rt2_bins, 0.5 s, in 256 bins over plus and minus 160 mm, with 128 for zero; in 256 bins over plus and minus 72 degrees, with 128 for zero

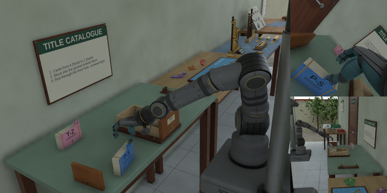R 461 251 125, 31 7 -95, 93 19 32, 44, tips 13 11 105, 17 67 105, 3 68 105. Base. Camera -160 915 677, 55 -74 -39, -82 -57 -7

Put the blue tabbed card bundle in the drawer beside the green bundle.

0 128 131 91 128 128 129 151 128 133 128 128 124 128 128 124 128 128 128 128
